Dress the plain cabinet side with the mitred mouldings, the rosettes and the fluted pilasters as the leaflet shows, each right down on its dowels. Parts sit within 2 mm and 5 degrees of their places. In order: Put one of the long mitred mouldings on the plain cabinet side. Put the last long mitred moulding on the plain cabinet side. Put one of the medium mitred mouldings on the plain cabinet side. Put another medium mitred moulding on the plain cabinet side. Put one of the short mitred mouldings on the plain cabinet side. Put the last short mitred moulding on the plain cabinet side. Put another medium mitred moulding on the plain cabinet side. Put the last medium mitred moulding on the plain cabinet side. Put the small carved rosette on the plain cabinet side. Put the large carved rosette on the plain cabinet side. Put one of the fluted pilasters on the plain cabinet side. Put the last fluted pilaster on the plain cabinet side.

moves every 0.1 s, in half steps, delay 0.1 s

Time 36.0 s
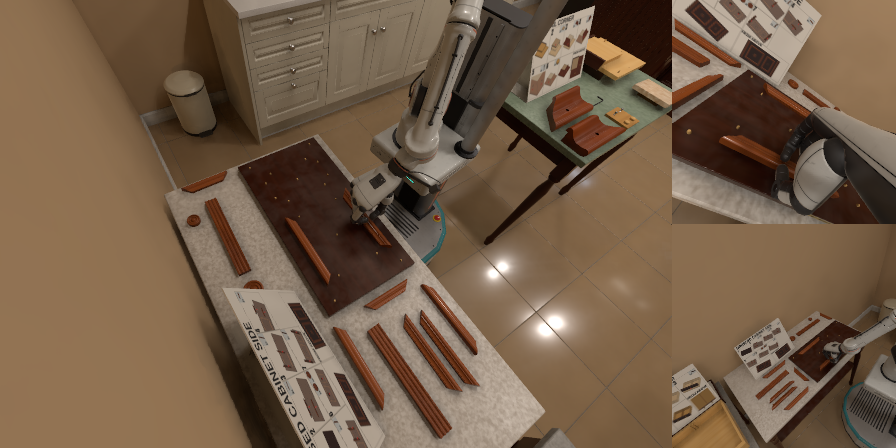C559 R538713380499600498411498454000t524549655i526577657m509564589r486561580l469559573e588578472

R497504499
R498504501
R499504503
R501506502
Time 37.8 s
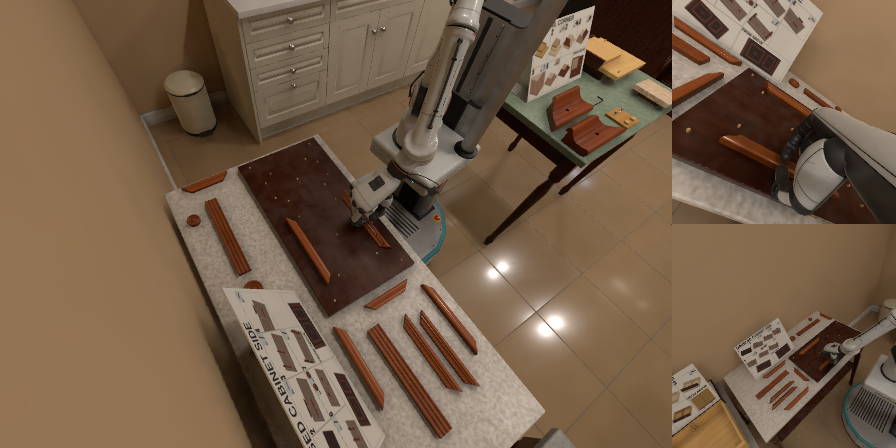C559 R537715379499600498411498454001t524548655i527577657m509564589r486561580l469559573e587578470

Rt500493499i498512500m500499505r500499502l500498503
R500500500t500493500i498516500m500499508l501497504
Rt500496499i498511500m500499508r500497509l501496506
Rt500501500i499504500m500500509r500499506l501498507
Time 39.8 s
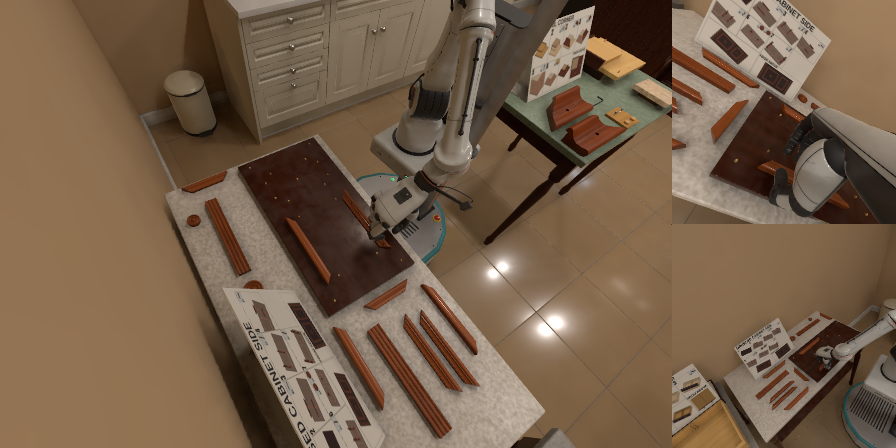C559 R553704359498600498411497455013t524542655i524592657m509561605r486557594l470555585e587578462

R570498405
R571500402
R570500405498500496500
R570502405
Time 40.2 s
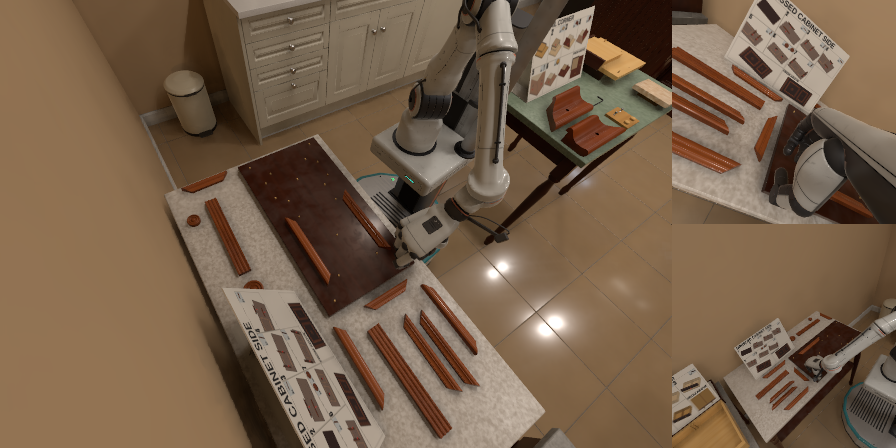C559 R569703338498600500411498455013t524542655i524592657m509561605r486557594l470555585e590582443

R570504405499500498500
R572508404
R567514413
R556522426
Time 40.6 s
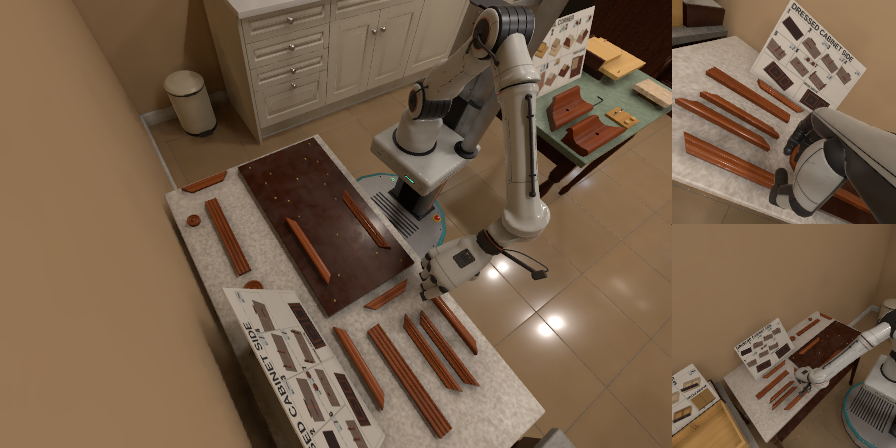C559 R585705317499600501411499455013t524542655i524592657m509561605r486557594l470555585e596591425

R542528445498498496500
R522534471
R507534491
R498530501
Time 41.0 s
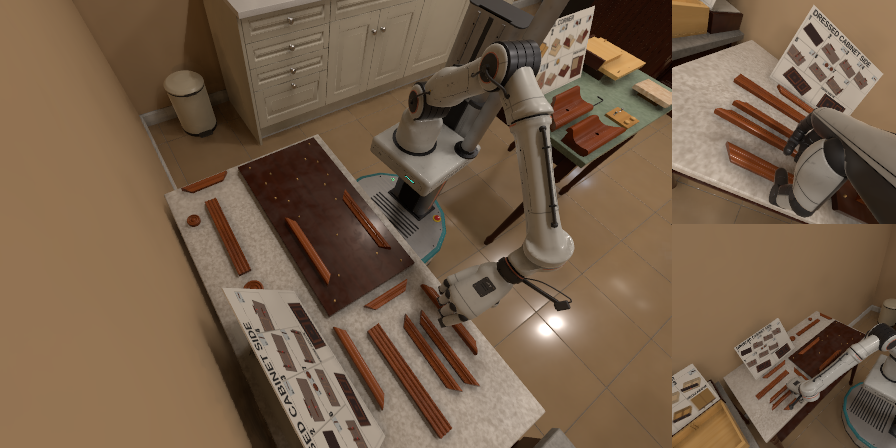C559 R594711304500600501411501455013t524542655i524592657m509561605r486557594l470555585e601600414

R496522502
R499512503
R499506503
hold
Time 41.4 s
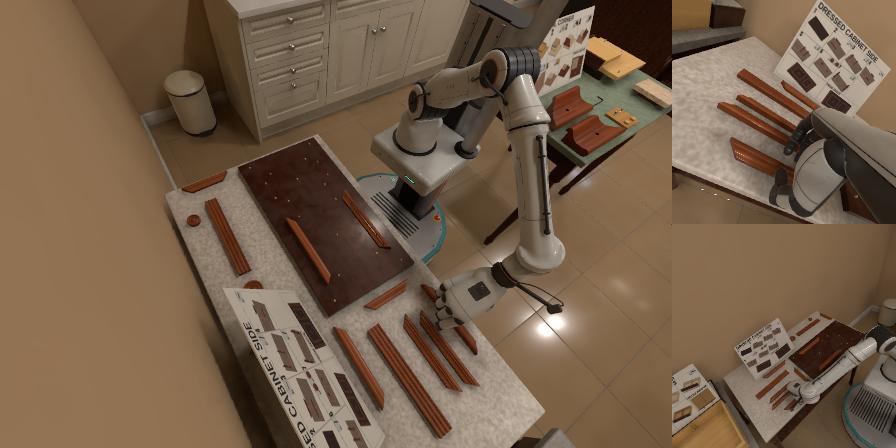C559 R594716304501600500411501455013t524542655i524592657m509561605r486557594l470555585e601602412

hold
hold
hold
R501504497t500501500i500498500
R502512495499502503500t500504500i500495500
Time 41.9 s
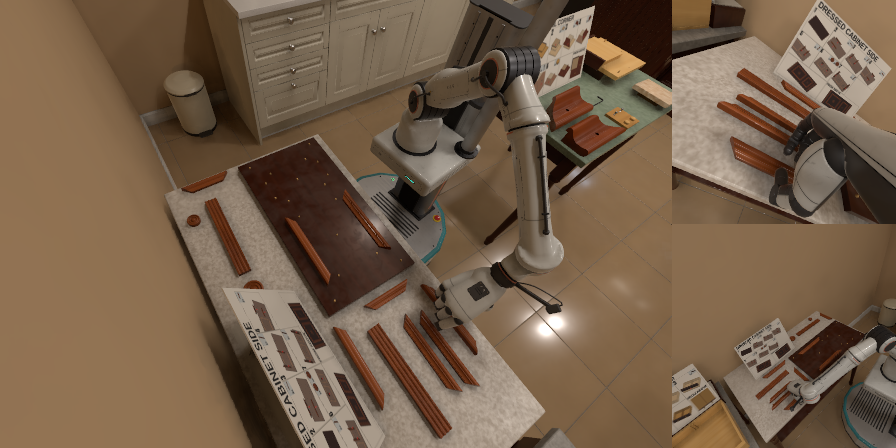C559 R594717304501600500411501455013t524542655i524592657m509561605r486557594l470555585e601602412

R503514497t500505500
R502510499i501495500
Rt500503500i501495500
Ri501495500
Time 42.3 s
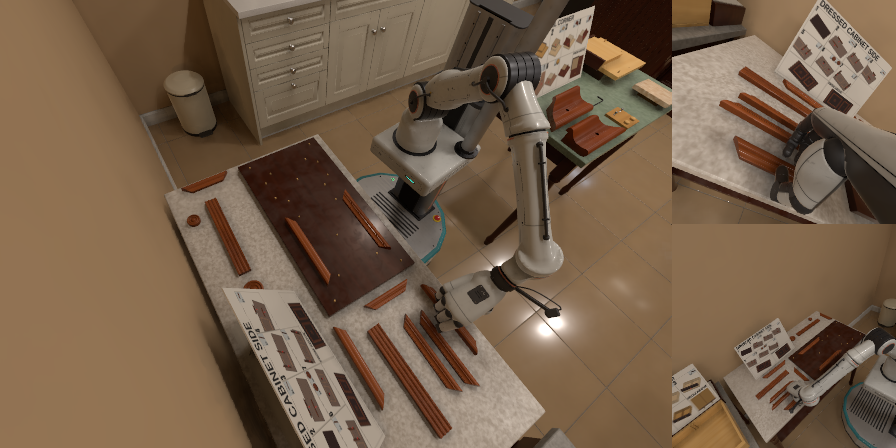C559 R595720303499600500410499455006t524547655i525586657m509561605r486557594l470555585e602604410

Rt500502500i500495500
Rt500503500i500495500
Rt500504500i500495500
Rt500504500i501494500
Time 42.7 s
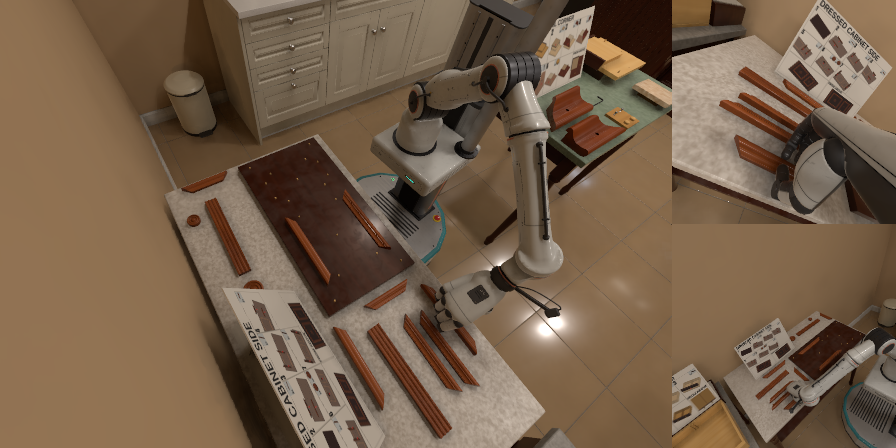C559 R595720303499600500410499455001t524549655i526581657m509561605r486557594l470555585e602604410

Rt500504500i500499499
Rt500504500
Rt501501499i501496498
Rt501503498i501492497m500500498r500501498l500500498
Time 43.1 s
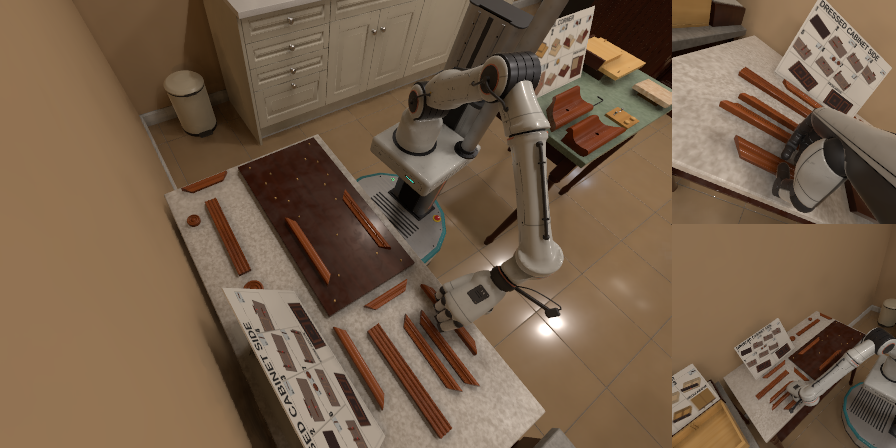C559 R595719303499600500410499455000t524552655i526581658m509562605r486557594l470555585e602604410

Rt501506496i502489495m500499495r500500496l501500496
Rt501509496i502489495r500500496
Rm500500495r500500496l501501496
R501494502m500500495r500500496l501501496
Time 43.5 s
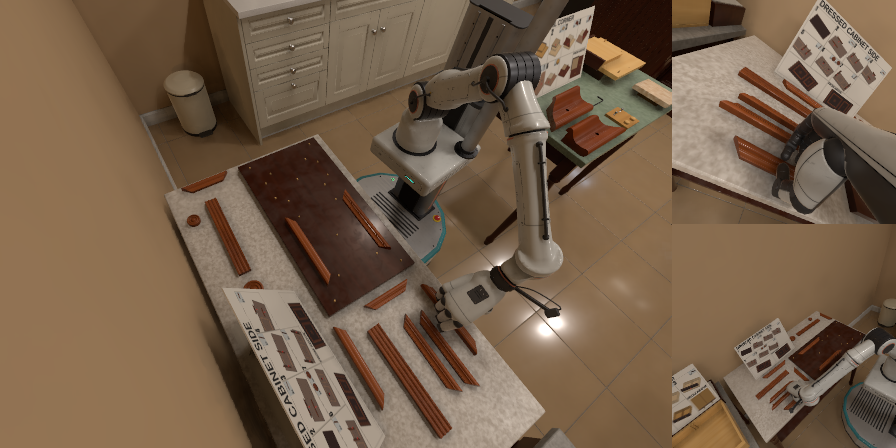C559 R595719303499600500410499455000t524551655i526579658m509561600r486557590l470555581e602604410

R499486503r500500496
R497472503m500500496r500501496l500501497
R491458510499504498500m500500496r500501496l500501497
R474450526499512498500
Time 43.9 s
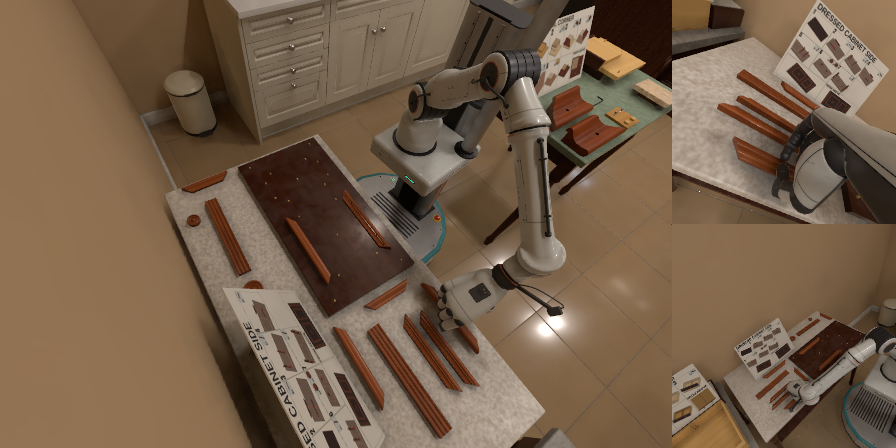C559 R594716303499600500410499456000t524551655i526579658m509561595r486557585l470557577e602603411

R453450544500520500500m500501496r499501496l500501497
R432460564500530500500
R415470580502540499500
R405480588503542501500m500502498r500502498l500501499
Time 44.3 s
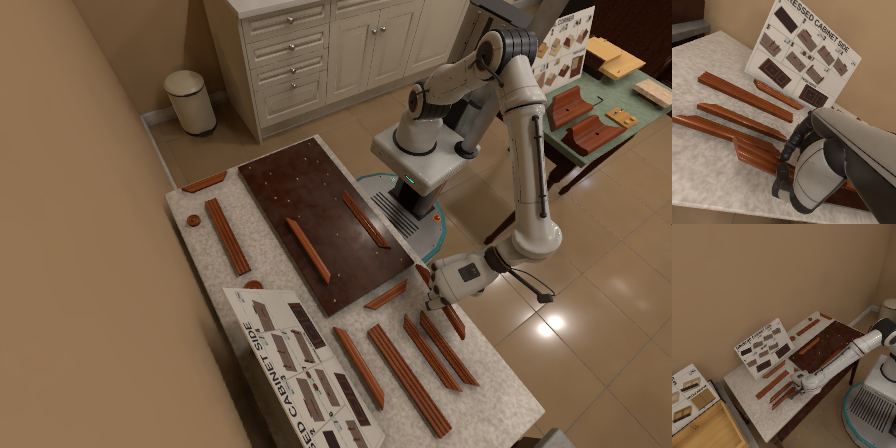C559 R583707314500600499404500473000t524551655i526579658m509562590r486558581l469558573e598596418

R404486586503542501500
R403490589503544501500
R403492589503544501500
R403494589503544503500
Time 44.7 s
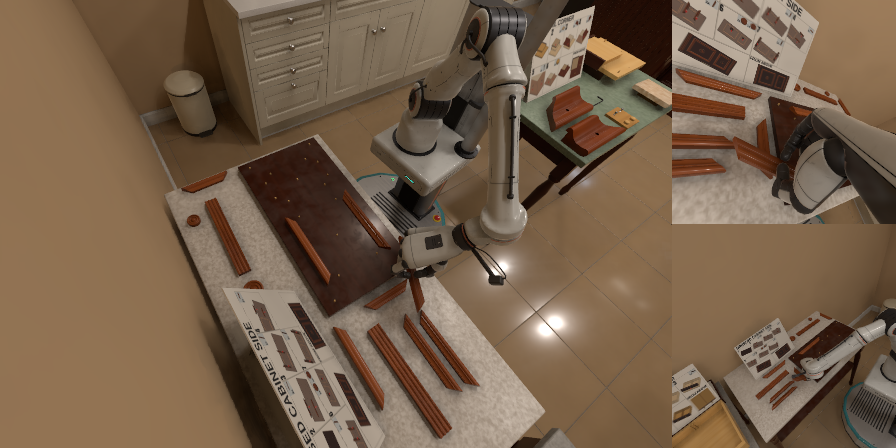C559 R562704332501600499400501504000t524551655i526579658m509564589r486560580l469559573e591590426

R403496589503544503500
R403496589503546501500
R403496589503544501500
R403496589503544503500
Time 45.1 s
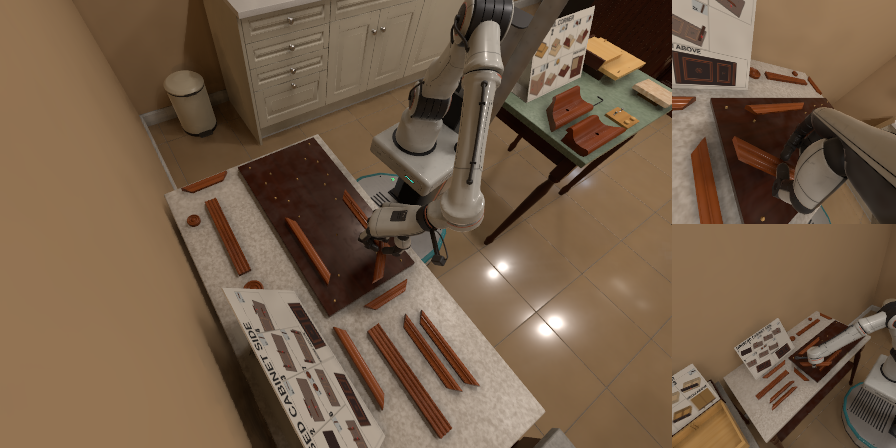C559 R541703351501600499407501536000t524551655i526579658m509564589r486560580l469559573e584587432

R404498591503544503500
R401500590503544501500
R401500590503546501500
R401500590503544501500
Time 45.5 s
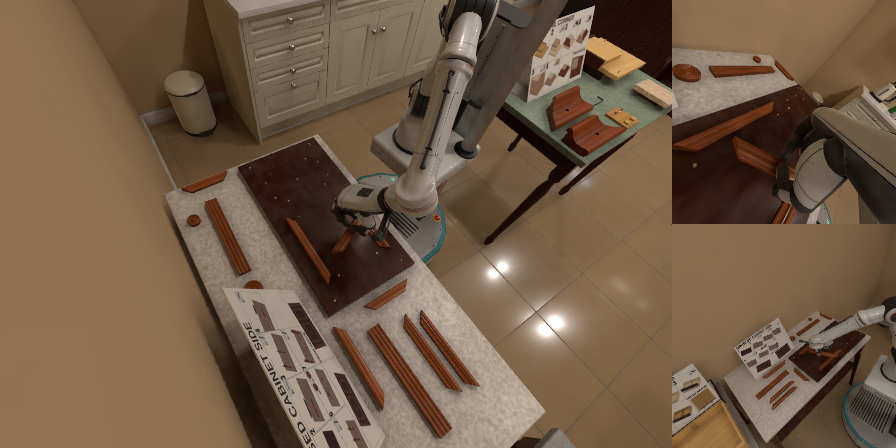C559 R520703369501600499423501564000t524551655i526579658m509564589r486560580l469559573e577585437

R405500588503542503500
R415502580503540503500
R430504565503534503500
R447508549501524502500
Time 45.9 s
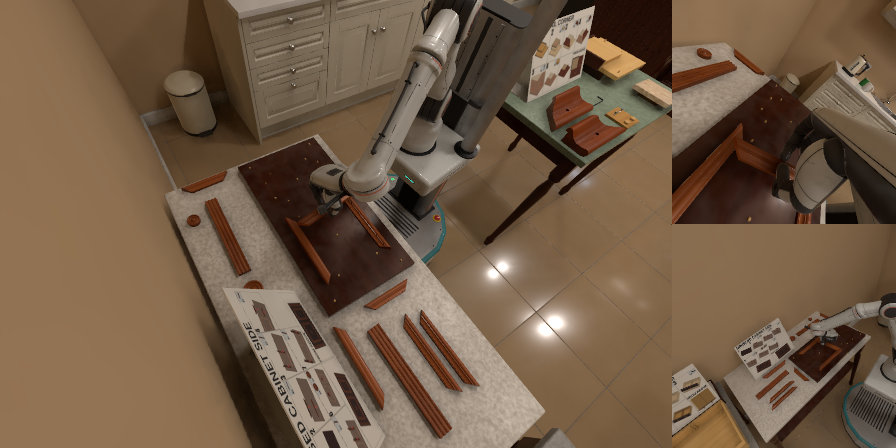C559 R501703386501600500446501584000t524551655i526579658m509564589r486560580l469559573e569586438

R465512535501516502500
R481514517
R493514505
R501510502
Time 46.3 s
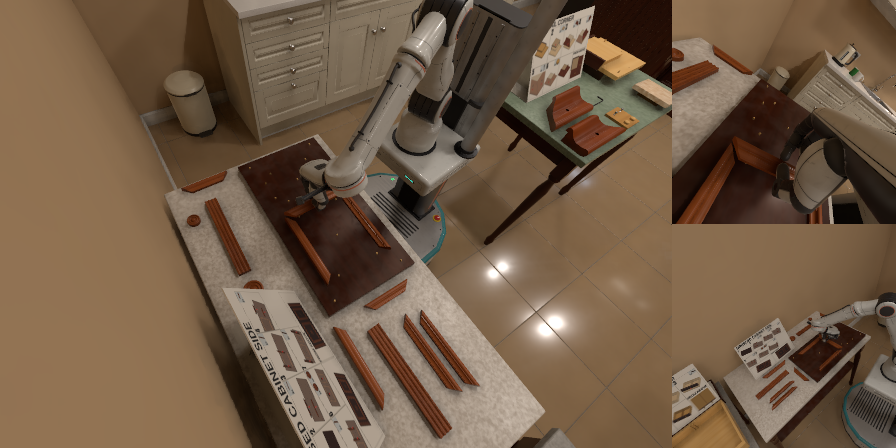C559 R494707392501600500454501589000t524551655i526579658m509564589r486560580l469559573e564588438

R501506502
R501502502
R501500502t502510495i501491495r499501499
hold
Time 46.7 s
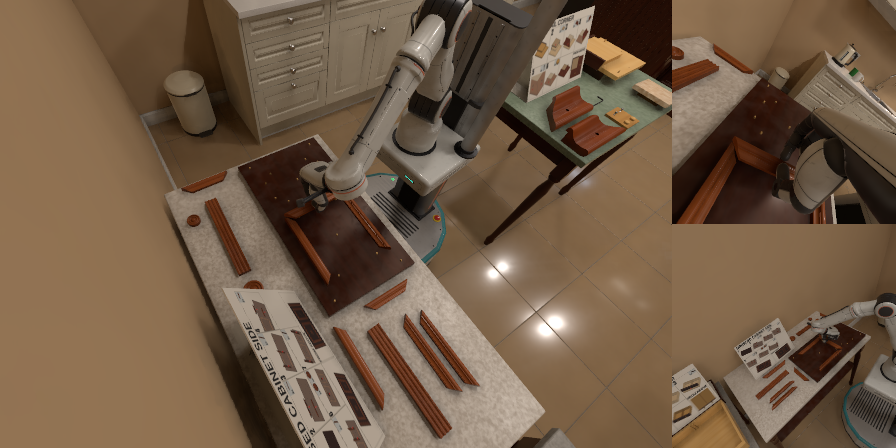C559 R494708392500600500454500589000t524551655i526579658m509564589r486560580l469559573e564588437

hold
R500504504501502502500
R501510506501504502500
R500514504
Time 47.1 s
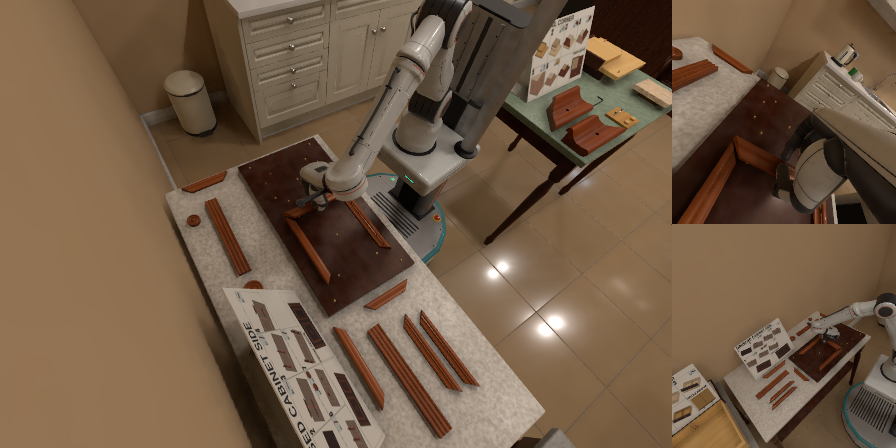C559 R494709392499600501455499589000t524551655i526579658m509564589r485561579l469559572e564589436

R499514503500502500500
R501510502
R501504502
R502500504
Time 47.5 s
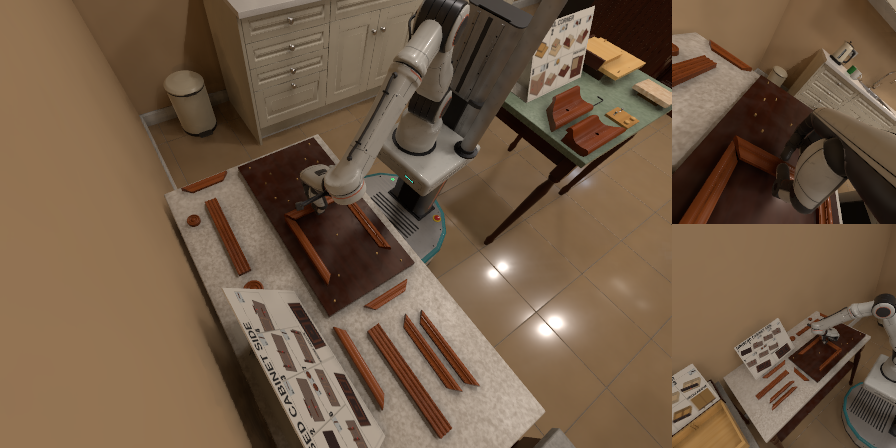C559 R494712393499600501456499590000t524551655i526579658m509564589r485561579l469559572e562590435

R502500504
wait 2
R502500499
R504502498502496499500
R504504498
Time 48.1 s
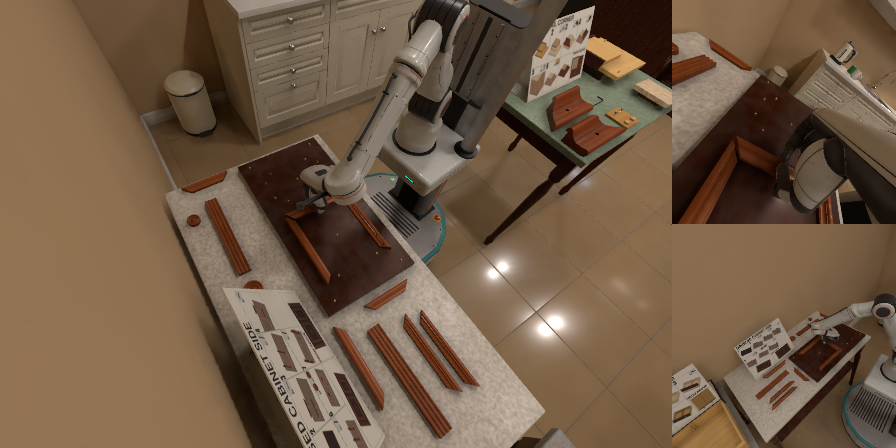C559 R494712393499600501456499590000t524551655i526579658m509564589r485561579l469559572e562590435

R503504501
R501504502
R500504504
R500504504
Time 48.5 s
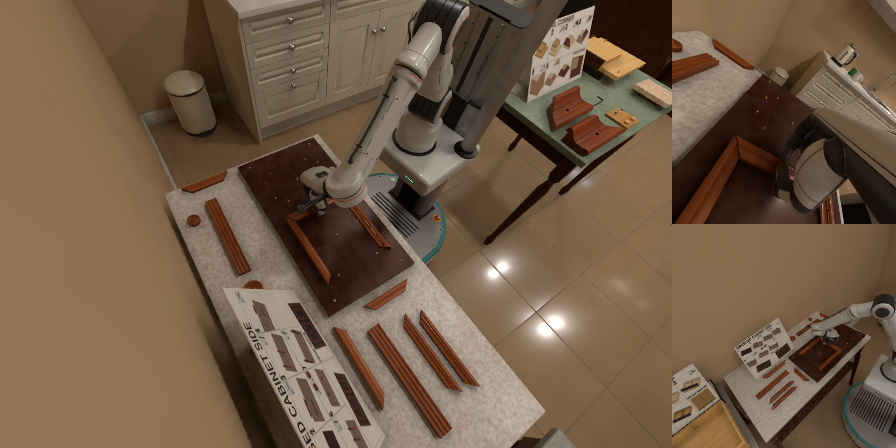C559 R495713392500600502455498589000t524551655i526579658m509564589r485561579l469559572e562590434

R502506504
R503504501
R503504501
hold
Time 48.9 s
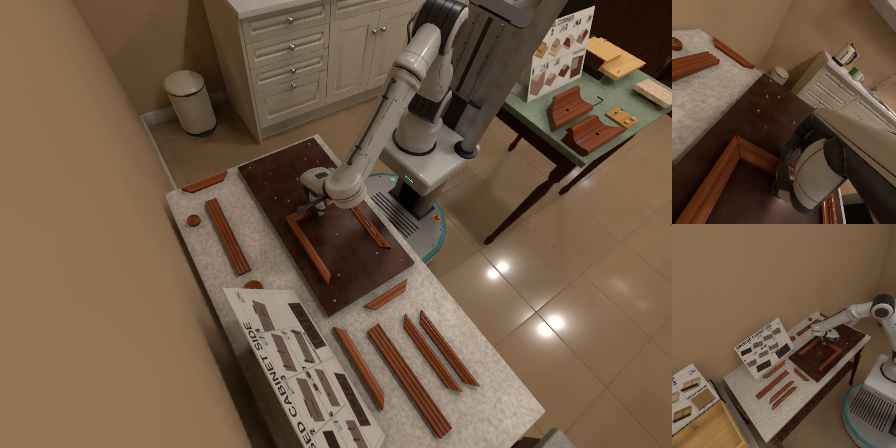C559 R495715392500600502454498589000t524551655i526579658m509564589r485561579l469559572e562591433

hold
R501498502
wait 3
Rt501506497i501494497
R501500502t500501500i500499500
R502502504t500499500i500501500
Rt500498500i500502500
Rt500497500i500503500
Rt500496501i500503500
R501500502t500491501i499509499m500499505r500499502l501498503
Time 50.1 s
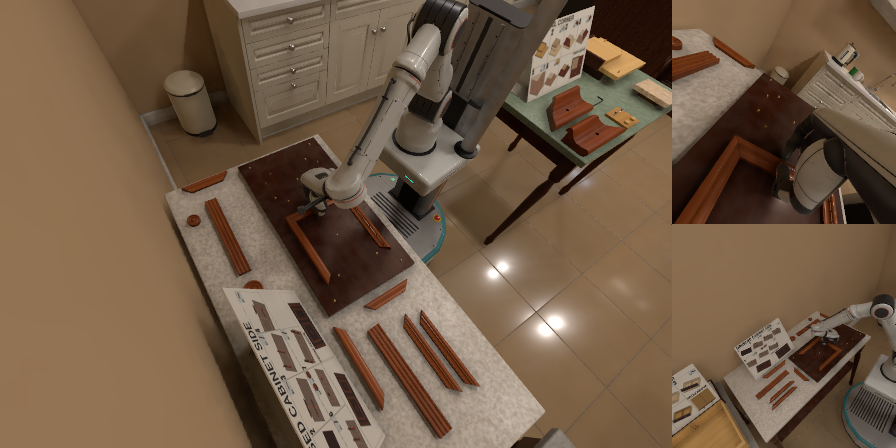C559 R495715392500600502455498589001t524550654i526581658m509564589r485561579l469559572e562591433

Rt500486503i499510499m500498510r500499505l501497504
Rt500486502m499498512r501496507l501497508
Rt500490501m499499510r500498509l501499505
Rt500497499m500500506r500500506
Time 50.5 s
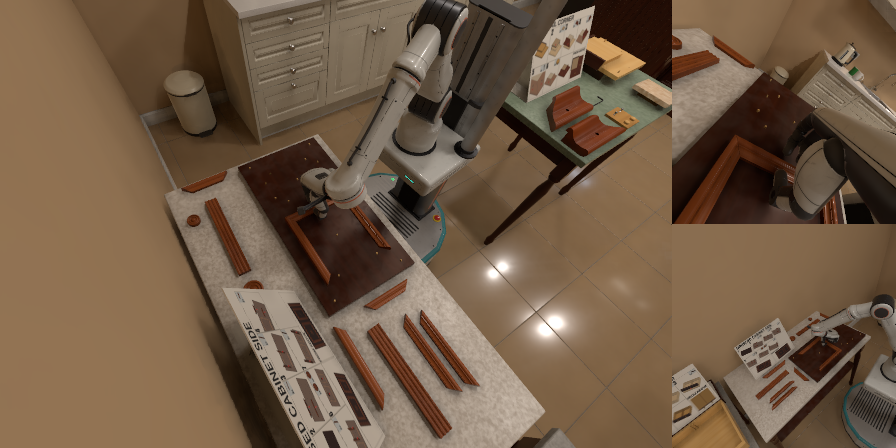C559 R495715392500600502455498589018t524537656i525591657m509562598r486558584l469556577e562591433

Rt500505498r500500506l501500502
Rt501508499m500500502r500500503l500500502
Rr500500503l500500502
R501496502t500504500r500500502l500500503
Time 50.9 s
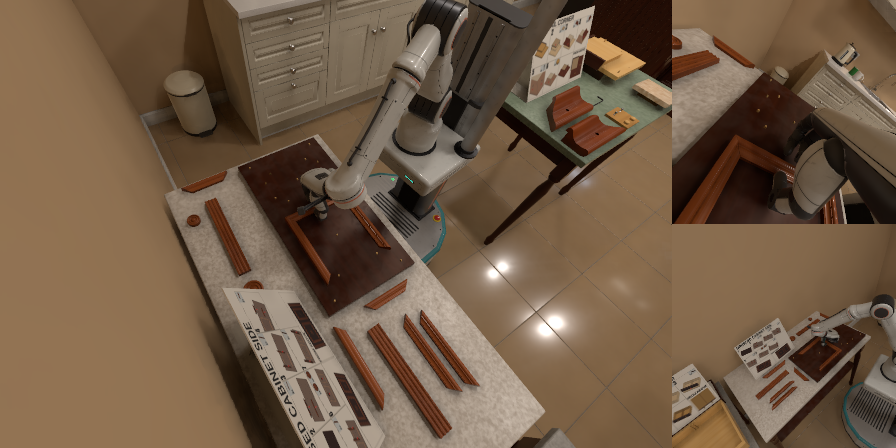C559 R495715392500600502455498589017t524538655i525592657m509562604r486557592l470556581e562591433

R501492502
R503486501499498503500
R504474500496498506500
R510464493491496510500
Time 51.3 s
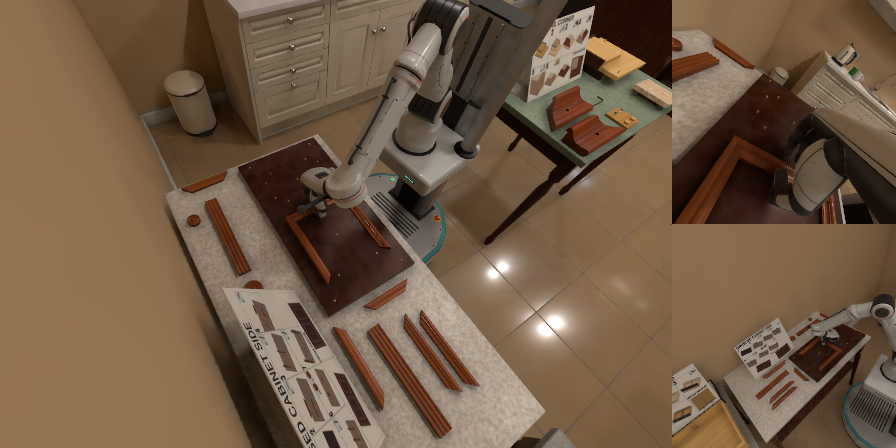C559 R495714392499600501454498589013t524542655i525592657m509561605r486557594l469556584e562590434

R524458481484490518500
R543460462477482527500
R565464439470472532500
R580470422468464533500
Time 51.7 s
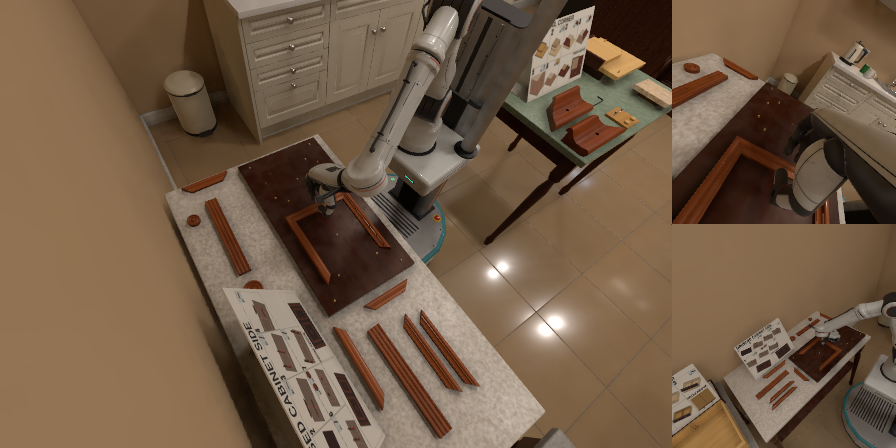C559 R499706387486598489447502585013t524542655i525592657m509561605r486557594l469556584e572584442

R585478414472462527500m500500501
R585484409476460521500
R584488407479460518500
R584492406485460515500
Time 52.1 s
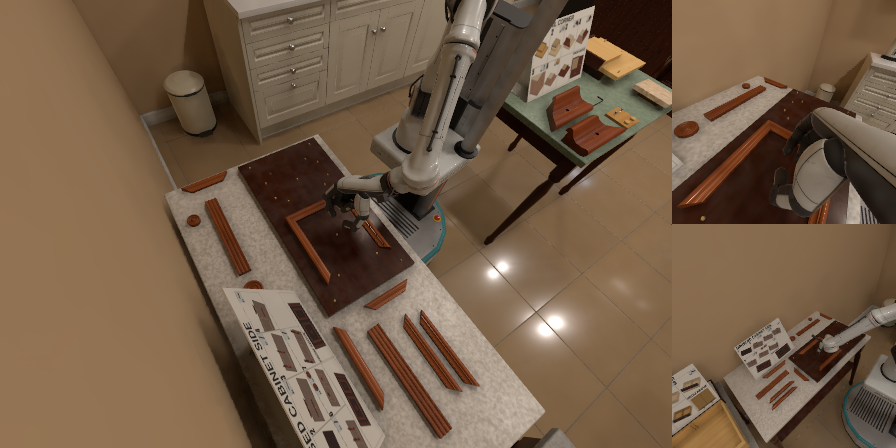C559 R516700367472589464425504566013t524542655i525592657m509561605r486557594l469556584e582580450

R582494406489460511500
R581496405493460509500
R580496403495460509500
R582498402499460509500
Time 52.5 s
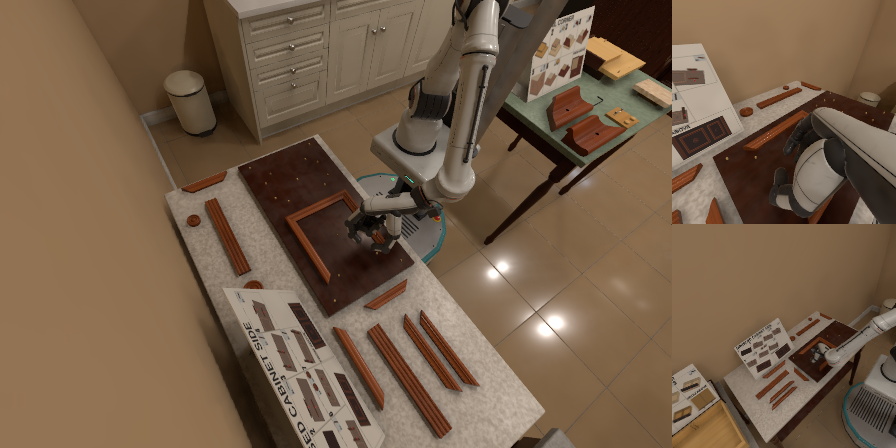C559 R535699346476583449409500542013t524542655i525592657m509561605r486557594l469556584e586581447

R580500403505460507500
R581502400509460505500
R579502399513462505500
R581504398518460506500
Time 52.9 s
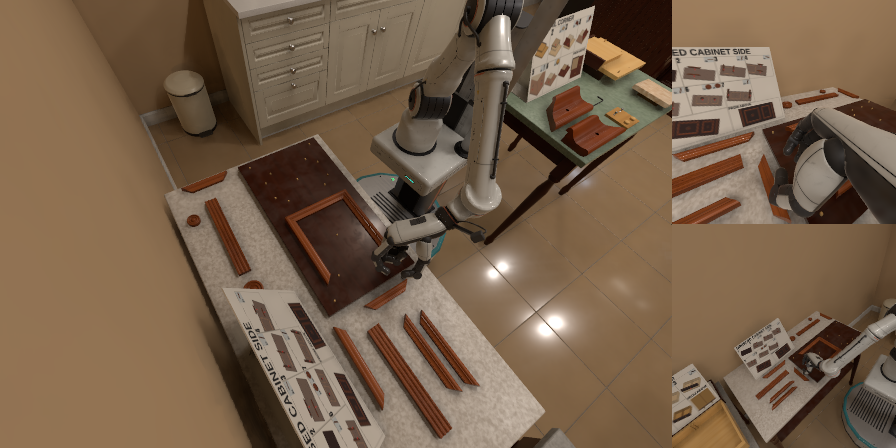C559 R554699324487584447401493514013t524542655i525592657m509561605r486557594l469556584e590585437

R581506398522460506500
R579510399527460506500
R573512406530462505500
R565514413532466504500
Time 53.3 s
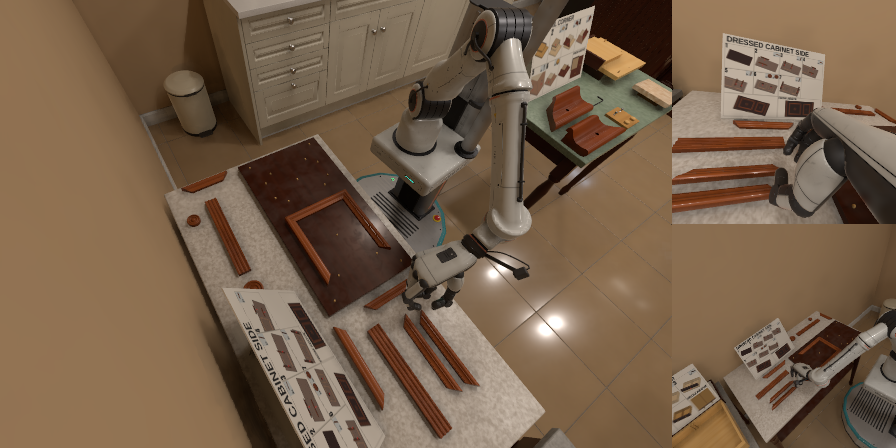C559 R573701303495591460402488484013t524542655i525592657m509561605r486557594l469556584e595591424

R557518424533470501500
R546524435532476499500
R533526451530482500500
R523530466526486500500
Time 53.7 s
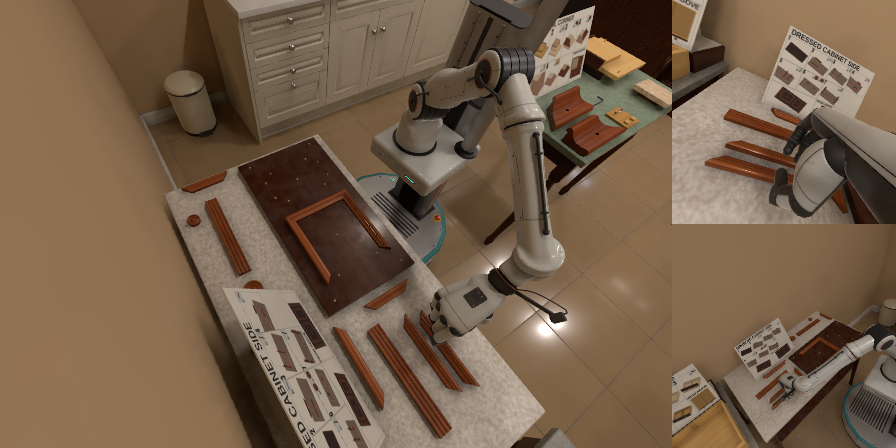C559 R586706288499599484408493462013t524542655i525592657m509561605r486557594l469556584e598604409

R514534481519490498500
R505536491510496498500
R499530498504498498500
R499522503
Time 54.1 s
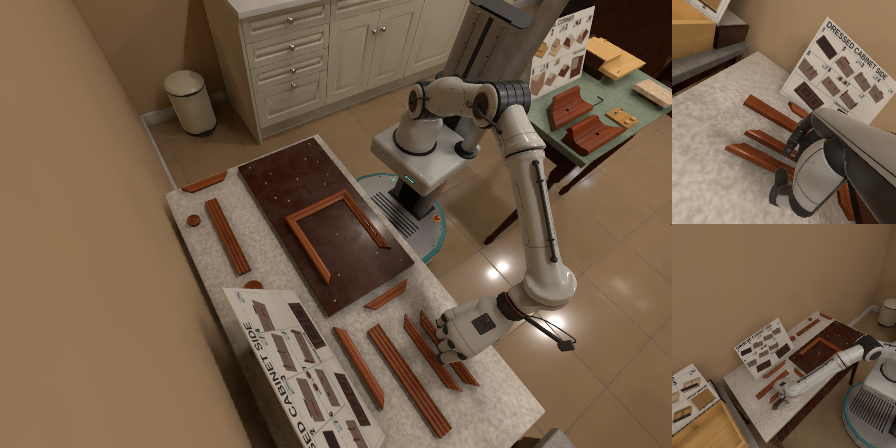C559 R590713283500600500411499455013t524542655i525592657m509561605r486557594l469556584e600615400

R499512503
R501506502
hold
hold
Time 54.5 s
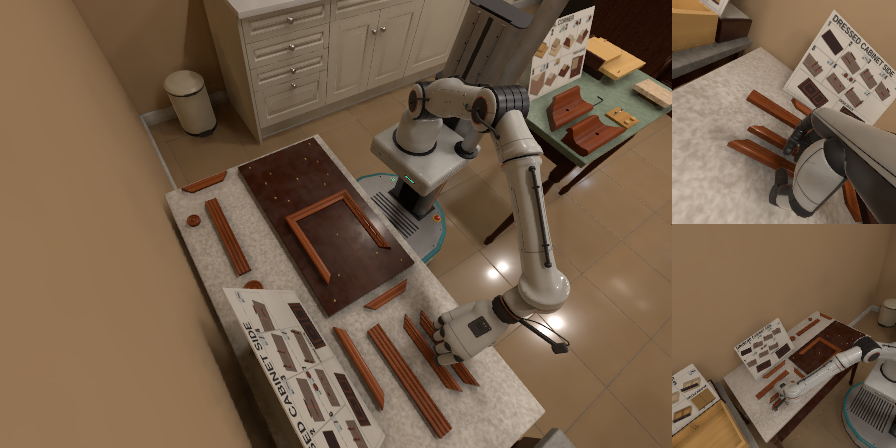C559 R590717283500600500411500454013t524542655i525592657m509561605r486557594l469556584e600616399

hold
R500506500t500504500i500495500
R499512498500502500500i500494500
R499514498t500504500
R500508500t500503500i501494499
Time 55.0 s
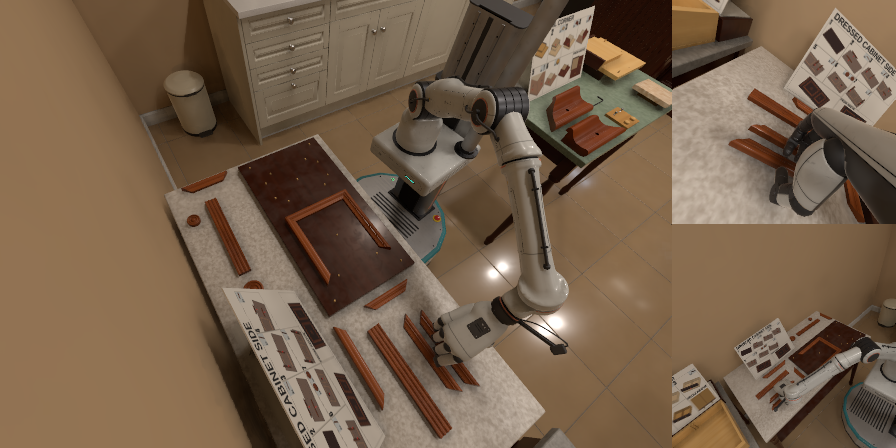C559 R590719283500600500411500455009t524545655i525588657m509561605r486557594l469556584e600618398

Ri501494500
Rt500502500
Rt500503500i500495500
Rt500504500i500494500
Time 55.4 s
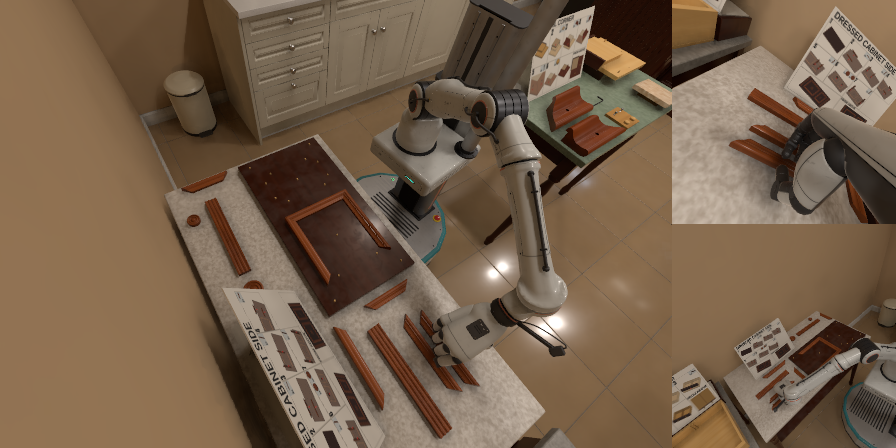C559 R590719282500600500411500455003t524548655i526582657m509561605r486557594l469556584e600618398

Rt500504500
Rt500499500i501495500
Rt500501499i500499499
Rt501505497i501496497m500501498r500500498l501500499
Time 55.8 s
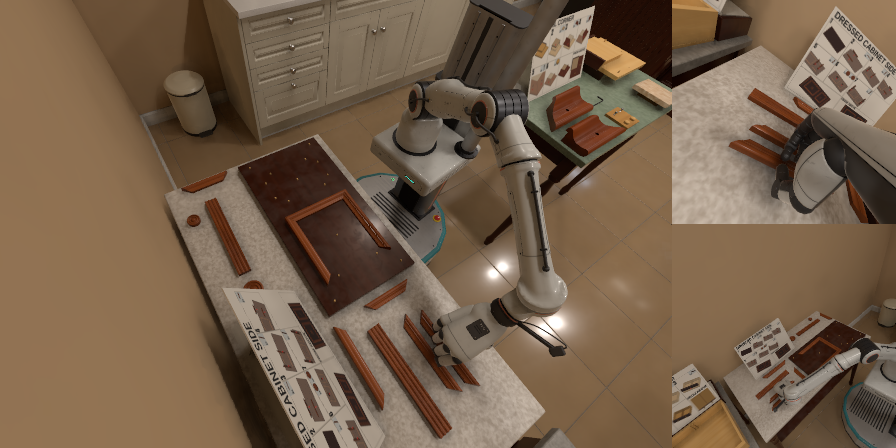C559 R590719282500600500411500455000t524549656i526578657m509561605r486557594l469556584e600618398

Rt501508496i501494496m500500495r500500496l501501496
Rt501510496i501492496r500500496
Rm500500495r500500496l501501496
Rm500500495r500500496l501501497
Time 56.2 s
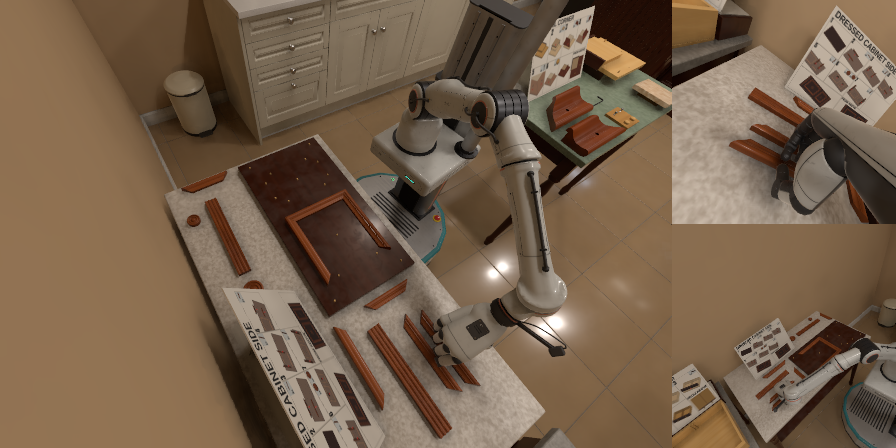C559 R590719282500600500411500455000t524549655i526578656m509562602r486557591l470556582e600618398

Rr500500496l501501497
R500496504m500500496r500501496l500501497
R500486504m500500496r500501496l500500497
R497470503m500500496r499501496l500501497
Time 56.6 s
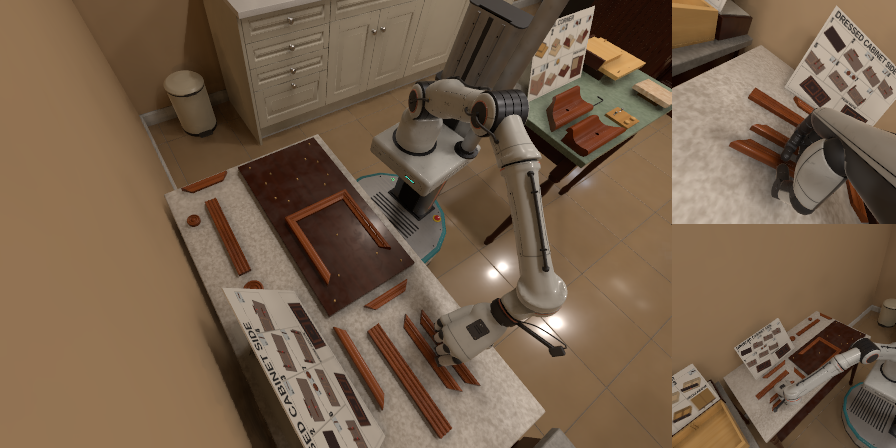C559 R590719283500600500411500455000t524550655i526578656m509562596r486557586l470558577e600618398

R494456507500504500500m500500496r499501496l500501497
R479446522500516500500
R459446541500532500500m500501497r500502498l500501498
R437454562500546500500
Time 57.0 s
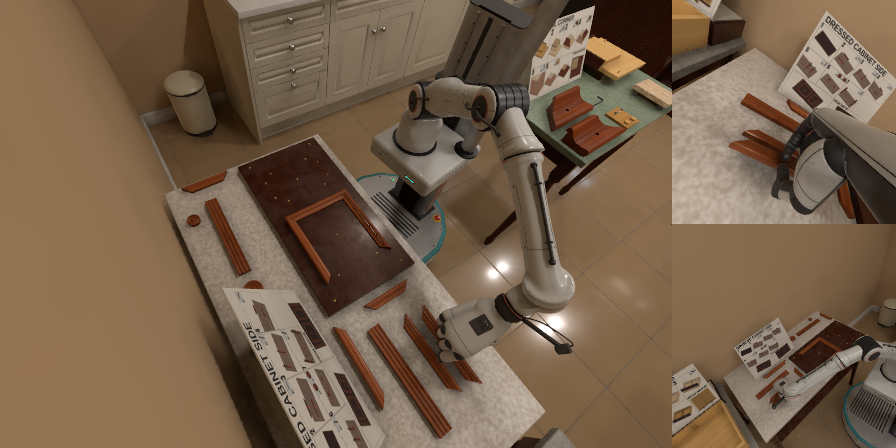C559 R588711284500600500409500460000t524550655i526578656m509562591r486558581l469559573e599615400

R424468576502558499500m500502498r500502498
R417482581503564501500
R415488582503564501500
R413492583503564501500
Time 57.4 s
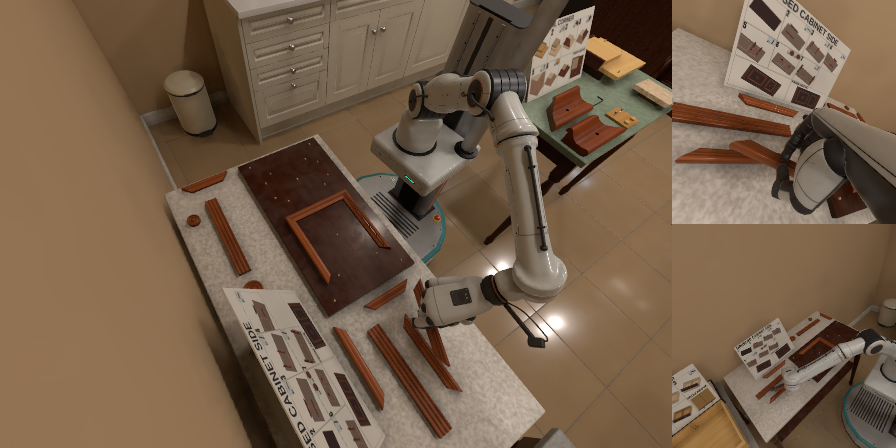C559 R572704299501600498400501498000t524550655i526578656m509564589r486560580l469560572e595609404

R415492582504564500500
R415496582504564500500
R417498581504564500500
R415500582504566500500
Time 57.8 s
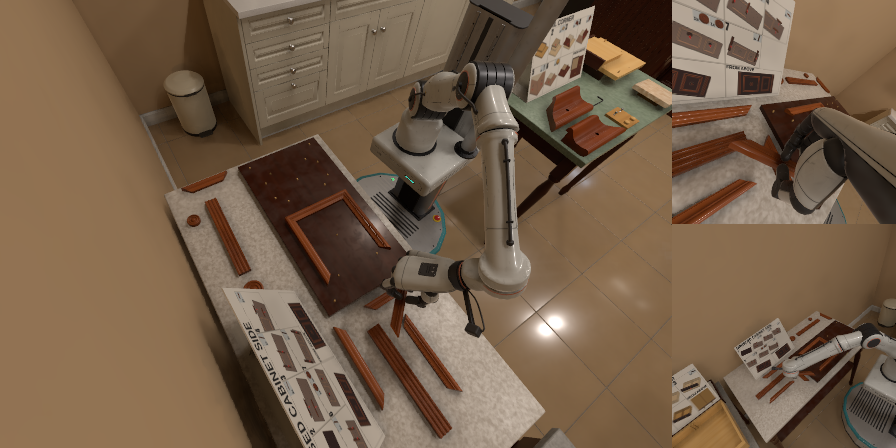C559 R554703315501600498410501544000t524550655i526578656m509564588r486560579l469560572e587607405

R418500578504564500500
R425502573503556501500
R437502562503546501500
R454506546504536500500
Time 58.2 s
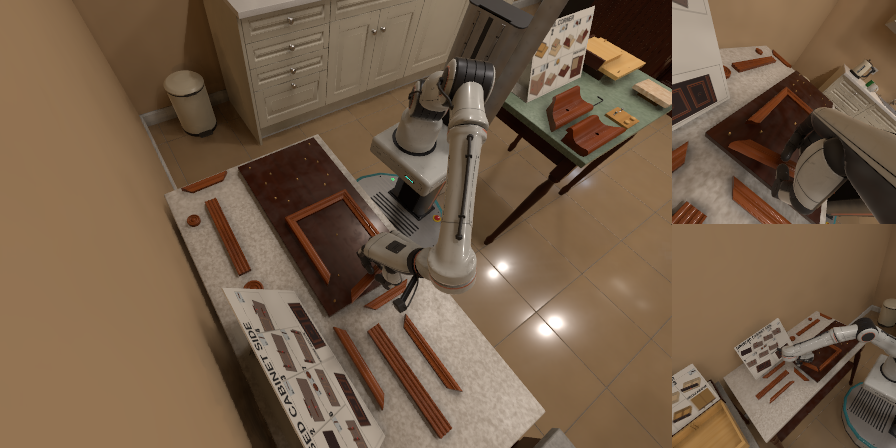C559 R537703331500600498439502579000t524550655i526578656m509564588r486560579l469560572e577607406

R469512530504524500500
R484518518503512501500
R495518509
R499512503
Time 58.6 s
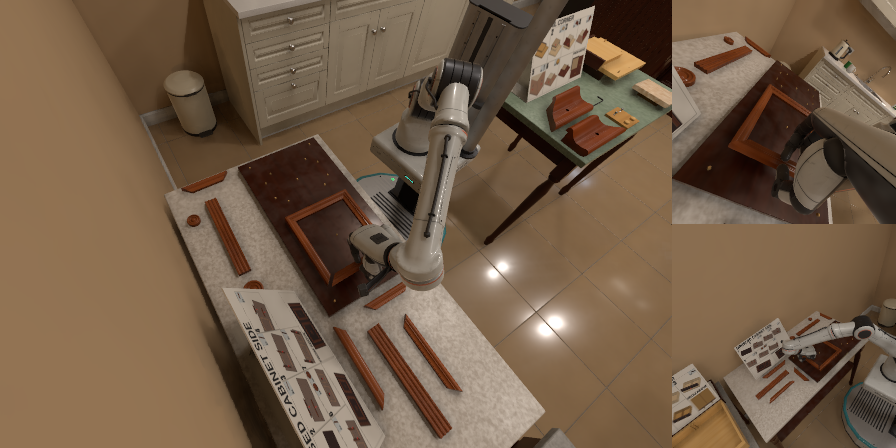C559 R530705338500600500455500589000t524550655i526578656m509564588r486560579l469560572e572608406

R501506502
hold
hold
hold
